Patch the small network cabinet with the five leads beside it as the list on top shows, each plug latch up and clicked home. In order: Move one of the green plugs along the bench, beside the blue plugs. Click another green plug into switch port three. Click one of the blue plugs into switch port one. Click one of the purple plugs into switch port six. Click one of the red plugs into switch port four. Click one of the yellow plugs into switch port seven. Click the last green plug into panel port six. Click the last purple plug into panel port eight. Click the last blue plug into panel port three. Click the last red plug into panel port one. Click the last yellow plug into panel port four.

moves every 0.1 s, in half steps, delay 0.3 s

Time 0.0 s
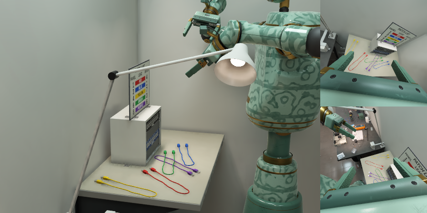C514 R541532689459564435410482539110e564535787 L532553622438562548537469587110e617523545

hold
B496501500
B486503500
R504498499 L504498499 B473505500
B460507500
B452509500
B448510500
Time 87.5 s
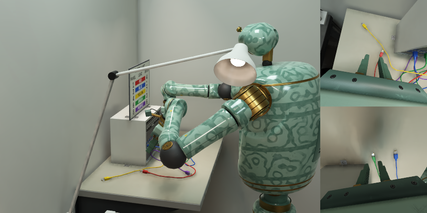C514 R513658757500599486600500498025e585603757 L491644651452586514528500596027e514620575

R501554509
R502554507500502500500
R500544506
R501530503
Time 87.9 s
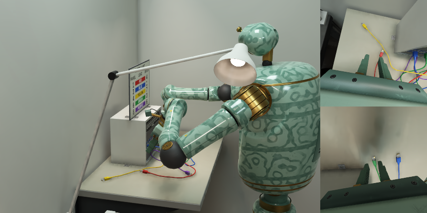C514 R513667758500599486600499497025e584607755 L491644651452586514528500596027e514620575

R502514501
R500506500
hold
hold
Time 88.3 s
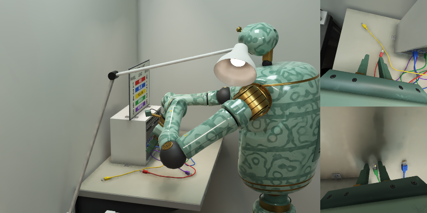C514 R513674759500599486600500496025e583610752 L491644651452586514528500596027e514620575

R503498499500500500474
hold
hold
hold
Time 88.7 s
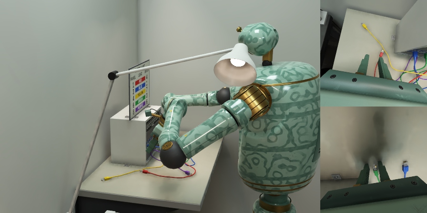C514 R513674759500599486600500496024e583610752 L491644651452586514528500596027e514620575

hold
hold
R500492500
R500482500
R503468499499498504500
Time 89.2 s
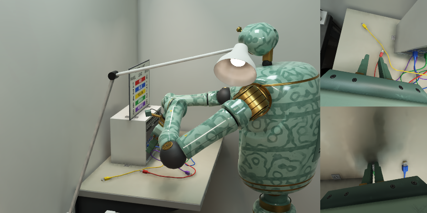C514 R513674759500599486600500496007e583610752 L491644651452586514528500596027e514620575

R507454498497494508500
R516440495494490513500
R525432489489484520500 L504498501
R533428484485478526500 L510496508504504495500
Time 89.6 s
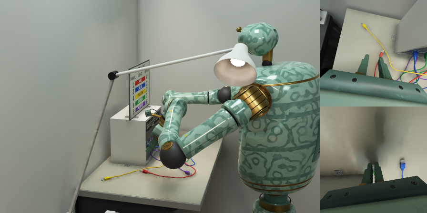C514 R513668759497599486600503498007e586608756 L491644651452586514528500596027e514620575

R538428475482474530500 L519494519510510491500
R537440460478474528500 L535492533514518484500
R533456441476474528500 L550488546521524475500
R528474423475476525500 L560484560528528467500
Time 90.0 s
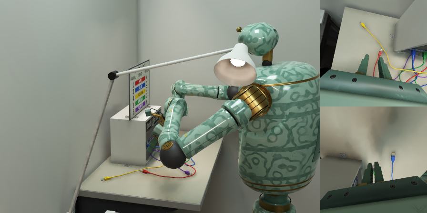C514 R520652756482595475597522513007e602607766 L493644653455588519531496595027e514620575

R527490408475478523500 L569480570530530462500e512522521
R528500400476480521500 L574474574531530458500e513528530
R528504398477482518500 L577472573534528457500
R531514403478486514500 L573472571531526458500
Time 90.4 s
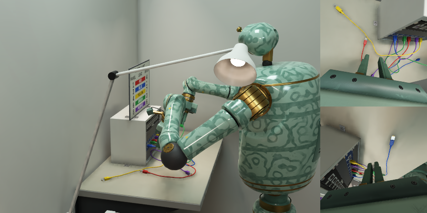C514 R527646740470584455587543523007e615612768 L505640666483589542546469583027e516623578

R534522406482488511500 L568474567528522461500
R533526420485492508500 L562484561522516467500e525532544
R530526436490494505500 L554498552515512475500e530534542
R522520455492496504500 L547514543509506486500e529532533
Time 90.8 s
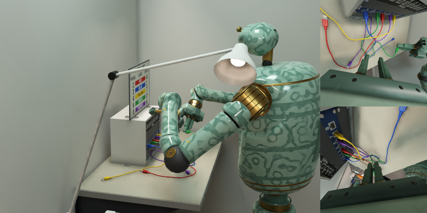C514 R534649718467573440579556525007e622620766 L521634682520576561546437563027e519629587

R514512471 L537528534504502493500
R507506485497498501500 L530532529
L524530523
L518522517
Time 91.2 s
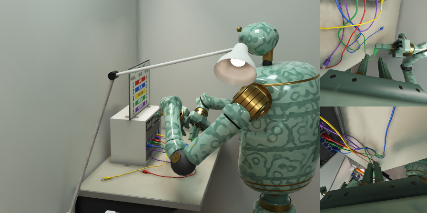C514 R539653708467568435576560524007e626625763 L532637692533568565540427556027e525636595

L509512510
R501500498 L505506504
hold
hold
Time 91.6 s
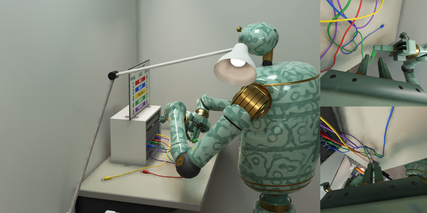C514 R539653707467568434576561524007e626625763 L536642696533568566540427555027e529639597

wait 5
L506506506502500501500
L513514513
L521524520502502501500
L525528525504504501500
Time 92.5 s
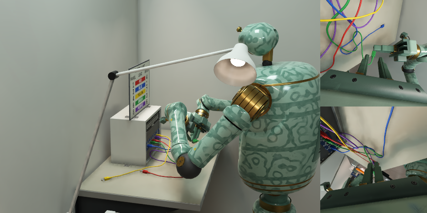C514 R539654707467568434576561524007e626625762 L536643697533568566540427555027e529640598

L523528525
L518522517
L511514510e518510510
L506506506
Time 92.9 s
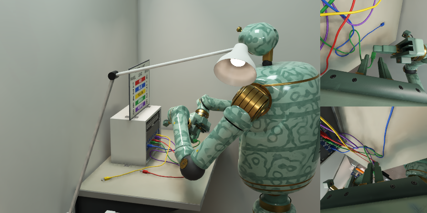C514 R539654707467568434576561524007e626625762 L540648702534567566541426553027e534643601

L503502503
hold
hold
L501498498500500500473
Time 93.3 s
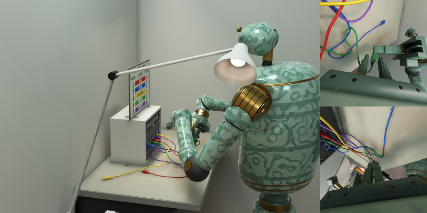C514 R539653707467568434576561524007e626625762 L543651704534567567541426553027e537644603

hold
hold
hold
hold
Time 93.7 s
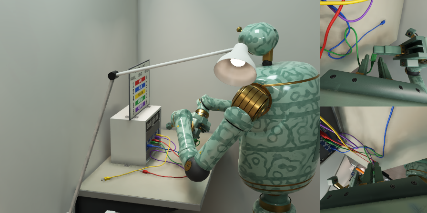C514 R539653707467568434576561524007e626625763 L543651704534567566541426553013e537644602

hold
R501502498501500498519
hold
R500500500 L500500500
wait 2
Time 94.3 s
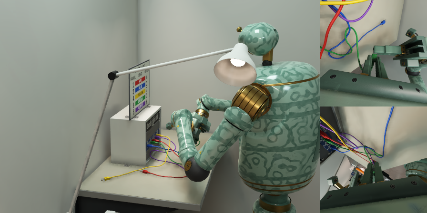C514 R539654707468568434576560524026e626625762 L543651704534566567541426553013e537644602

hold
R503494503
R506488508
R511478518
R519468532502502501500
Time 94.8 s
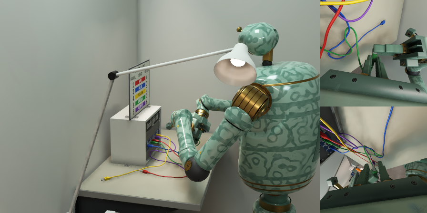C514 R539653708468568434576560524026e626625763 L543651704534566567541426553013e537644602

R528460543503510497500 L497498501499498504500
R538460551504520493500 L492494506494496511500
R545464553504532487500 L479486512489492520500
R551472555506544481500 L466480520486484529500
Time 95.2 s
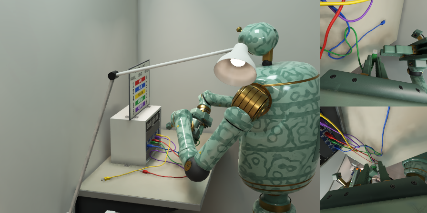C514 R543647714466569436578559522026e631619767 L542651704533567566542427554013e537644603

R555476557506552477500 L452476528479478537500
R553478556505556474500 L445470532473474543500e472448577
R548478558501558473500 L440464534471468547500e481440588
R543476559496558473500 L438458534469464547500e487432593
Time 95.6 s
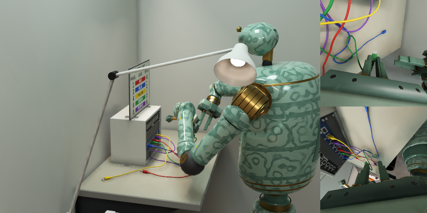C514 R554640727458577452588547498026e647603773 L535648708511579560549443566013e530638611

R546474558492558474500 L436454533470462545500e499428595
R550472557489556477500 L438452532471464541500e513430591
R558470553486556478500 L442456529476468534500
R569468547484554480500 L448468522483474526500
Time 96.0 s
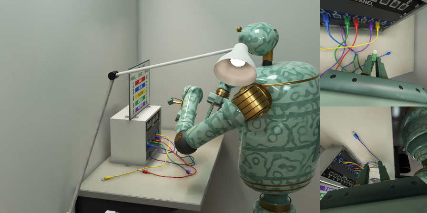C514 R564635740457585469586528457026e658585773 L521639716469587537542477588013e528623631

R573466540482550483500e558388448 L454480516488482517500
R569468534485544489500e553414444 L465492511493490508500
R557476526488532492500 L477500507
R538484517491520495500 L489502502499500502500
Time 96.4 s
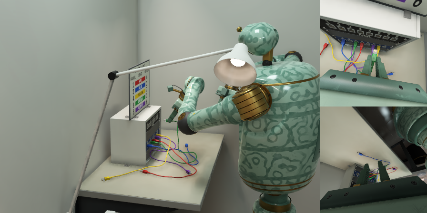C514 R579628751459588476563509423026e671560765 L509632722446583516526498597013e531611645

R522492510495512496500 L494502500
R508496503
hold
R501500498500500500500
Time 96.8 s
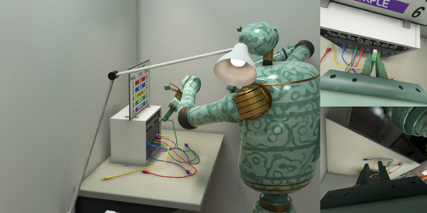C514 R588625755458588478548501412026e678551757 L506632723444582514524500597013e531608646

hold
hold
L495502503501500498500
L490504505503498499500
L486502504503498499500
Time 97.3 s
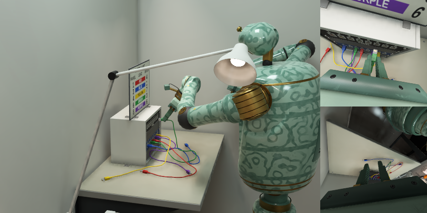C514 R588625755459588478547500412026e678550757 L506632723444582514524500597013e531608646

L486502504
L484500503
L486498504
L489498502
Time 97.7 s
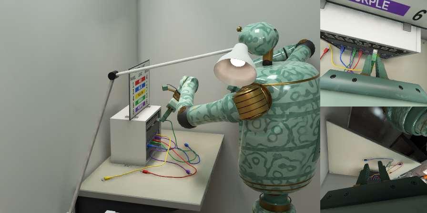C514 R588625755459588478547500412026e678550757 L503633724445582514523499597013e530607646

L491500501
L494500500
L494500500
hold
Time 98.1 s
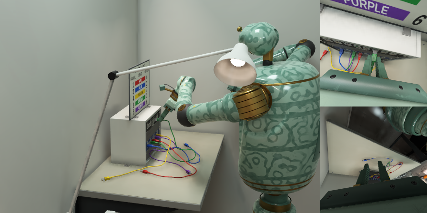C514 R588625755459588478547500412026e678550757 L501633725445582514523499597013e530605647

hold
L491500501
L487500502
L482500502
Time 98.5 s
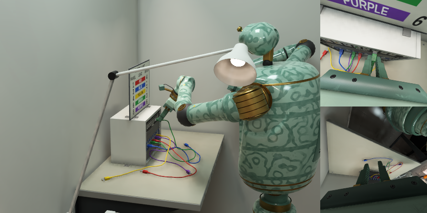C514 R588625755459588478547500412026e678550757 L500633725445582514523499597013e530605647

L477500505
L473502506
L471502505
L475502504
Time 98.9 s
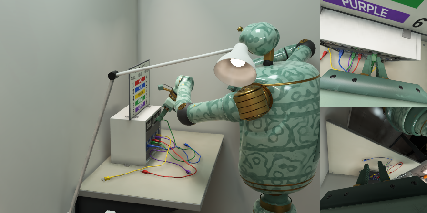C514 R588624755458588478547501412026e678550757 L499633725446583514523499597013e530604647

hold
hold
L482500502
L491500501
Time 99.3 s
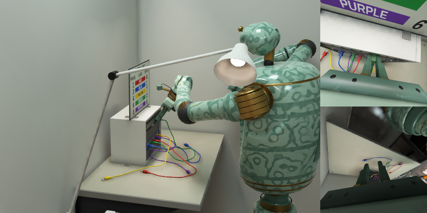C514 R589624754458588478547501412026e678550757 L498633725446583514524499597013e530603647

L498500499
L503500499
L504500499
hold
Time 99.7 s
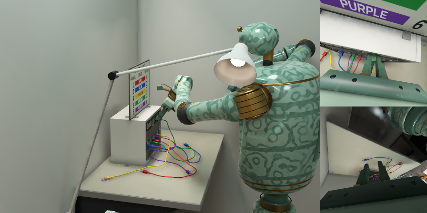C514 R588625755459588478547500412026e678550757 L498633725446583514523499597013e530604647

hold
L503500499500500500510
L504500499500500500504
L503498499
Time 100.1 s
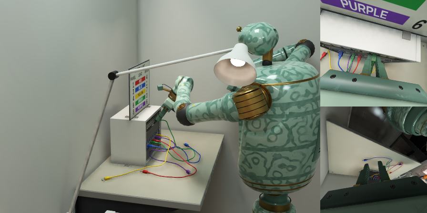C514 R587625755459588478547500412026e677550757 L498633725445582514523499597013e530604647

hold
hold
L501500498
hold
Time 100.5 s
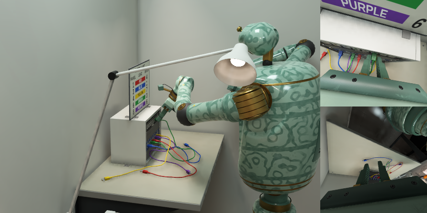C514 R588625755459588478547500412026e678550757 L499633725445582514523499597017e530604647

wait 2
L503492499
L505484497
L515472494499498496500
L523462487498496493500
L533464471497492484500e492490499
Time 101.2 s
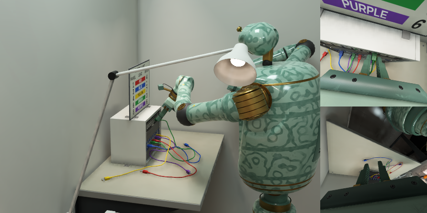C514 R588625755459588478547500412026e678550757 L499631725445582514523499597017e530604647

L539470454496484473503e476478490
R500498500 L538480439496476463500e458462475
L536496430494470456505e441444457
L534510425497460459500e435438444
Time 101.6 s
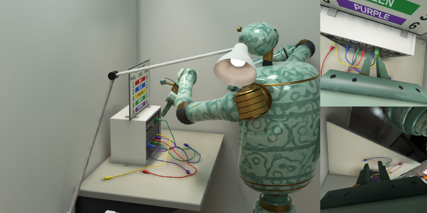C514 R588625755459588478547500412026e678551757 L506624719454589510517498599020e528602646

L531522426499448466500e441444438
L529534434502440475500e455466445
L529542440501436485500e469490454
L528546442501434492500e476500458
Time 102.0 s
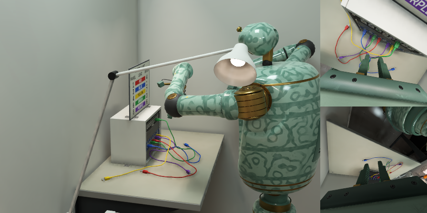C514 R588625755459588478547500412026e678550757 L514626704480598500487498599025e515590635

L527548444502432494500e479504457
L525546445502432494500e483506458
L524546447502432494500e484508459
L524546449501430496500e486508461
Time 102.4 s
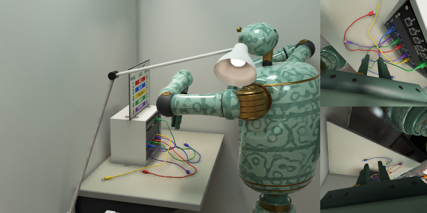C514 R588625755459588478547500412026e678550757 L520635691489599494441498581025e509590625

L523544451501432496500e487508464
L522540455501434498500e489508465
L520538458501434498500e492508468
L520538458501432498500e493510466
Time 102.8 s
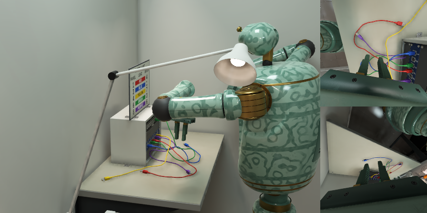C514 R588625755459588478547500412026e678551757 L525645680495600492408499540025e505592616

L518538460500434500500e494512466
L517540462500438500500
L519540464501446498500
L516538472501458498500
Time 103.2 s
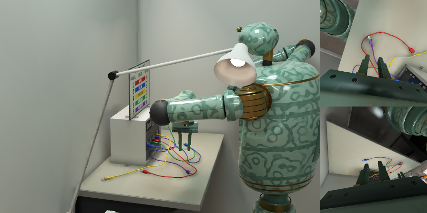C514 R588625755459588478548500412026e678550757 L529654671500600491401499490025e504594608

L511534479500472500500
L507526485500484500500
L503518491
L501510496
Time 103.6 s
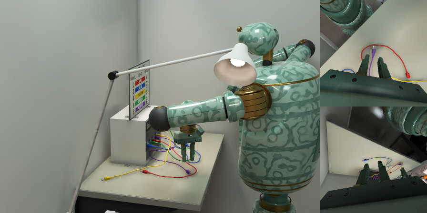C514 R588625755459588478547500412026e678550757 L533663665504600492409500458025e504598603

hold
hold
L504506495
L505514491
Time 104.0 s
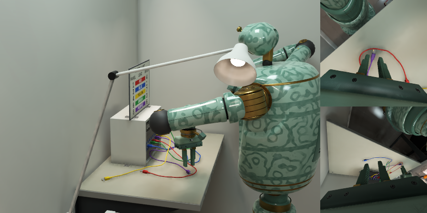C514 R588625755459588478547500412026e678550757 L533666664504600492411500455025e504600601

L507524485
L510532484500502500500
L506530487
L505524491
L501516496
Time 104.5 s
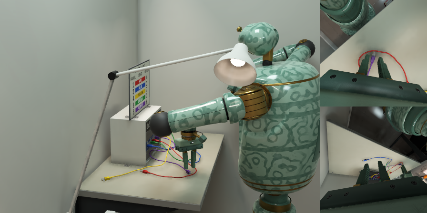C514 R588625755459588478547500412026e678550757 L534670661504600492410500455025e505603600

L500510500
hold
L500506500500500500490
L500508500500500500490
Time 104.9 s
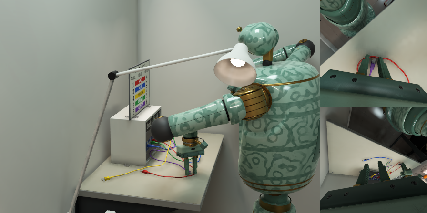C514 R588624755459588478547500412026e678550757 L535674660504600492410500456025e505605599

L496508499499500502492
L496506499499498502492
hold
hold
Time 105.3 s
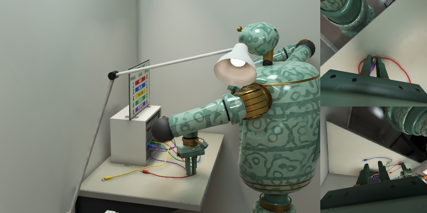C514 R588625755459588478547500412026e678550757 L536674660505600493410501456008e506606599

hold
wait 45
L492500497
L492490497499500504500
L496476499499504504500
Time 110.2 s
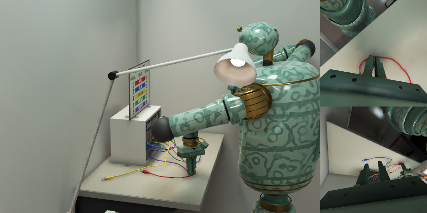C514 R588625755459588478547500412026e678550757 L536674660505600493410501456008e506606599

L501466504501508504500e494484504
L501464509502518507500
R499500497500498500500 L500468513503526510500
R495500496503494499500 L498474518504536512500
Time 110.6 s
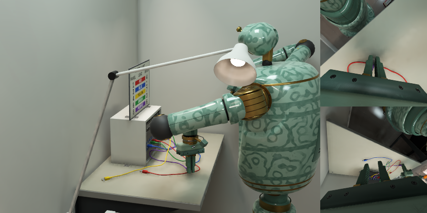C514 R588625755459588478547500412026e678550757 L535670661502600492409499459008e505603599

R487498494506486500500 L499482523507542517500
R477498488512474502500 L500486525509546518500
R468498483516462501500 L501486528509546516500
R459496478520452503500 L499486527512546515500
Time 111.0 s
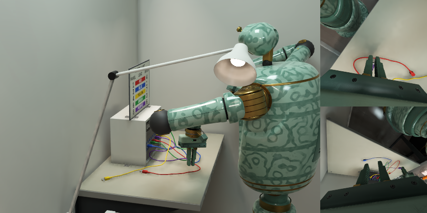C514 R586624754460589478552502415026e676552758 L535664664491600497402491483008e504600604

R451494475523446508500 L499486527514546513500
R448494472523444512500 L499486527515546511500
R449496470523442514500 L499486527515546511500e503524478
R448496466520442517500 L499486527518546510500e505526472
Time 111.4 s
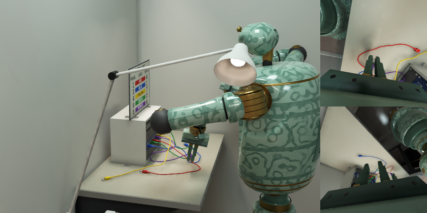C514 R578624750465591478578516440026e668563767 L535661671481598511404479518008e505601605

R446494459517444518500 L499486527518544508500
R446494448514442520500 L500486525519546506500
R447496440511442523500 L502486526520546505500
R448496434509444524500 L502482526520544503500
